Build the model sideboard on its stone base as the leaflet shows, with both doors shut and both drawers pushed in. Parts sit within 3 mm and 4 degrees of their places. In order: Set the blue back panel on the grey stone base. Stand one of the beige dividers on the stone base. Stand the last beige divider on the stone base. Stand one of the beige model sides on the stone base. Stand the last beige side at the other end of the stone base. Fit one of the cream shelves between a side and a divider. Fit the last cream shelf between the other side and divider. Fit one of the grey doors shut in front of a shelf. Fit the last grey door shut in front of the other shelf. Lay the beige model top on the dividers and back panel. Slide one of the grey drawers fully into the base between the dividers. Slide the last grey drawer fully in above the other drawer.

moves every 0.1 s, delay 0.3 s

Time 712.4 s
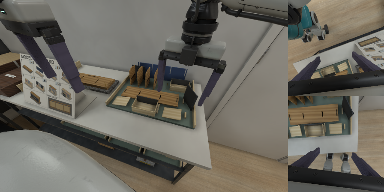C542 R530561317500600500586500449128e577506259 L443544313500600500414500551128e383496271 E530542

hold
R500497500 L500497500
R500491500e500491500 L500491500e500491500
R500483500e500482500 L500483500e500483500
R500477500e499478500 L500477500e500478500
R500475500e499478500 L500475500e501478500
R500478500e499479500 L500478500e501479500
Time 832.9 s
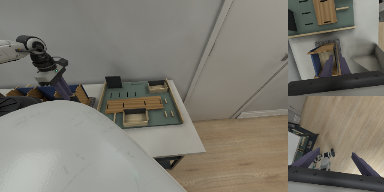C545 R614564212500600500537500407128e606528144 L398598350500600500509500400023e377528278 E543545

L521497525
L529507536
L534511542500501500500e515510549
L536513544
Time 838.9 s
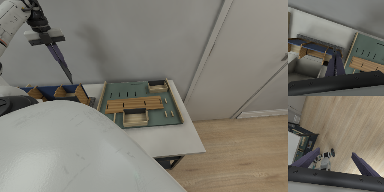C545 R614564212500600500537500407128e606527144 L386574379501600500576500565004e387532308 E543545

L470499498500473501500
L480500498500483501500
L490500499500492501500
hold
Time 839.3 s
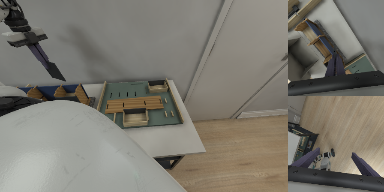C545 R614563212500600500537500407128e606527144 L368574378501600500528500596004e388527309 E543545

L501500500500500501500
hold
L500500500
hold
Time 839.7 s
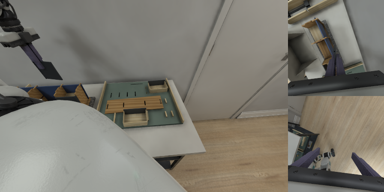C545 R614563212500600500537500407128e606527144 L364574377500600500517500599004e389527309 E543545

B500500501
B500500510
B500500527
R500500501 L499500499 B500500544
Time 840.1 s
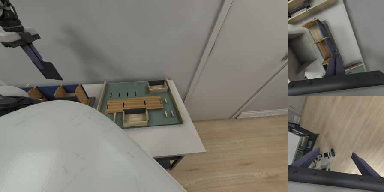C545 R614563212500600500537500407128e607527144 L364574377500600500517500599004e388527309 E543545

L498500499501499499500 B500500555
L498500499 B500500558
R500500500 B500500554
B500500544
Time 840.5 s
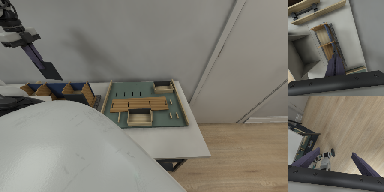C545 R614563212500600500537500407128e608527147 L364574377500600500517500599004e386527306 E543545

R500500500 L501500500 B500500527
L502500501 B500500510
R500500498 L502499501499501501500
hold
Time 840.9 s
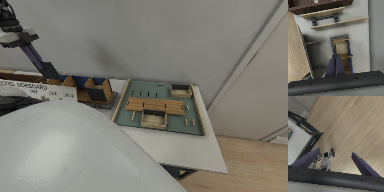C545 R614563212500600500537500407128e607527145 L364574377501600501516499599004e387527307 E543545

R500500500 L500500500
hold
hold
L500512499
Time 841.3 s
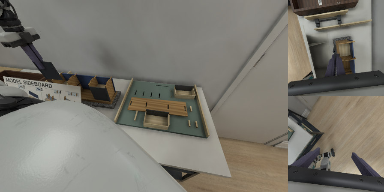C545 R614563212500600500537500407128e606527144 L364574377500600500517500599004e388527309 E543545

L499525499
L498533499
L498535499
L499529502
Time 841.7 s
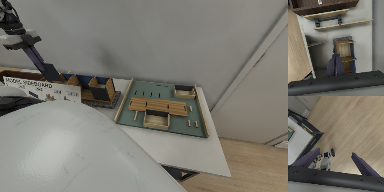C545 R614563212500600500537500407128e606527144 L364579377500600500517500599004e387528307 E543545

L501522506
L502520508
L501519507
L500516504
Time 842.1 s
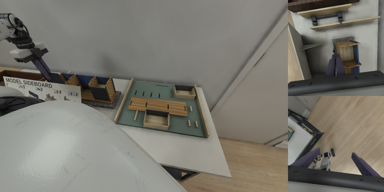C545 R614563212500600500537500407128e606527144 L364593378500600500517500599004e387530307 E543545

L500513501
L500509500
L500507500
L500507500
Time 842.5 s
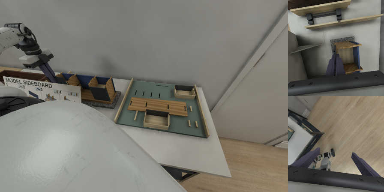C545 R614563212500600500537500407128e606527144 L364600380500600500517500599004e388531308 E543545

L500509500
L500514500
L500519500
L500517500
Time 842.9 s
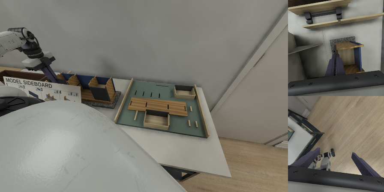C545 R614563212500600500537500407128e606527144 L364604380500600500517500599004e388532309 E543545

L500511500
L500505500
hold
hold
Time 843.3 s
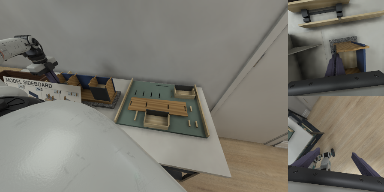C545 R614563212500600500537500407128e606527144 L364611380500600500517500599004e388533309 E543545

L500501500500500500519
hold
hold
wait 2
L500499500
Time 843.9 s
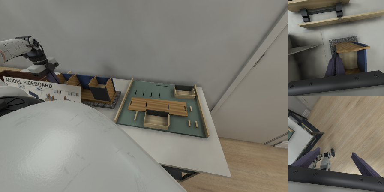C545 R614563212500600500537500407128e606527144 L364611380500600500517500599019e388533310 E543545

L500493500
L500482500e498500497
L500469500e498500497
L500458500e500494499
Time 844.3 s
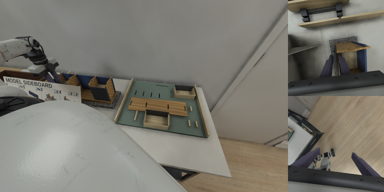C545 R614563212500600500537500407128e606527144 L364610380500600500517500599023e388533309 E543545

L501457499e501492500
L504462499e501494501
L514473499500507500500e498496497
L529488497500517500500e494496489
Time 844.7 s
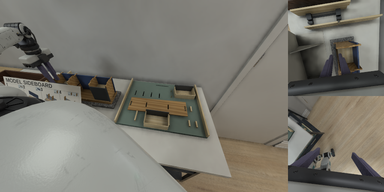C545 R614563212500600500537500407128e606527144 L364593380500600500517500599023e388530308 E543545

L543499494500525500500e491498484
L554503494500530500500e493499487
L559505494499532500500e497500494
L560506493499532500500e499501498
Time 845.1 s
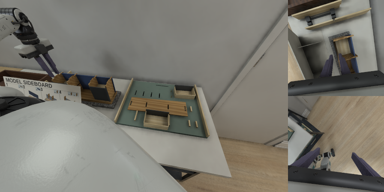C545 R614563212500600500537500407128e606527144 L376586379499600501539499592023e385529304 E543545

L561506493500533499500e501501503
L560505493500533499500e503502506
L560505493499533499500e506505512
L561505493499533499500e509507517
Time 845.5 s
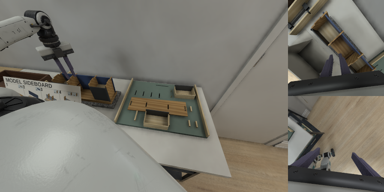C545 R614563212500600500537500407128e606527144 L402589376499600501578500563023e384529302 E543545

L560505494500533499500
L559505493500532499500
L560505493500532499509
L560505493500532499500
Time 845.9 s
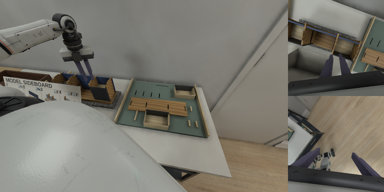C545 R614563212500600500537500407128e606527144 L429591373499600502599500516023e388531309 E543545

L559504494500532499525
L559504494500532500500
L559505493500533500523
L559505493500533499500
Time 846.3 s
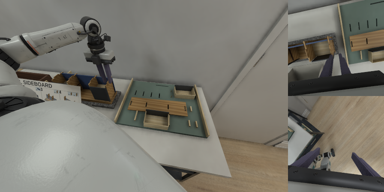C545 R614563212500600500537500407128e606527144 L455593370501600502594500467040e397536321 E543545

L559505493500532499515e539509526
L559504494500532499500
L560504494500532499516
L559505493500532499500
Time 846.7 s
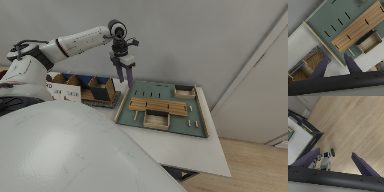C545 R614563212500600500537500407128e607527144 L482595366501600501566500425078e414541334 E543545

L559505493500532499515
L559505493501532499500
L553512494501529499509
L542524495501524499500
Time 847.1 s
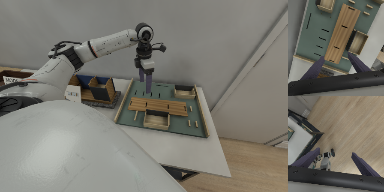C545 R614563212500600500537500407128e606527144 L508597363502600500521499402109e437545342 E543545

L527537497500516499500
L512546499
L503544501
L500533501
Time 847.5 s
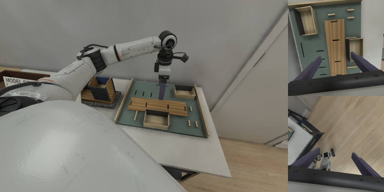C545 R614563212500600500537500407128e606527144 L527607361502600499484499401118e454549344 E543545

L499519500
L499508500
hold
hold
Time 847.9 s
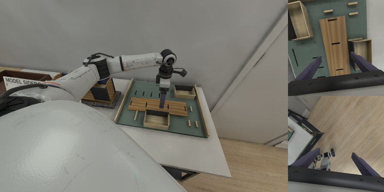C545 R614563212500600500537500407128e606527144 L528622361502600499484499401118e454555342 E543545

hold
L500508499
L501517499
L501518498
L500515498
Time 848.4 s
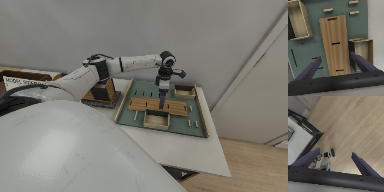C545 R614563212500600500537500407128e606527144 L528622361503600499484500401118e454556342 E543545

L500512497501501499500
L500510497
L500508499500500500500
L500507500
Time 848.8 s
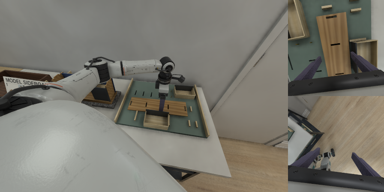C545 R614563212500600500537500407128e606527144 L528630360503600499484500401118e454559342 E543545

L500507500
L500506500
L500503500
hold
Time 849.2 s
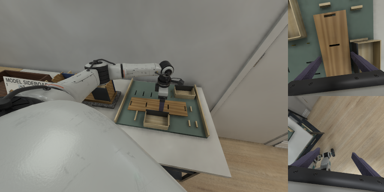C545 R614563212500600500537500407128e606527144 L528633360503600500484500401118e454560341 E543545

L500500500500500500460
L500500500500500500460
L500500500500500500460
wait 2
L501500500500500500490
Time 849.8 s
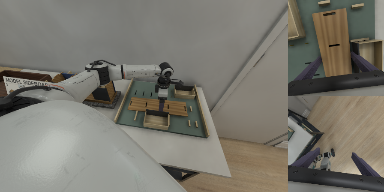C545 R614563212500600500537500407128e606527144 L528635360503600499484500401118e454560341 E543545

L501500500500500500490
L500500500500500500490
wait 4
L500491500
L500479500
L500465500
L500455500
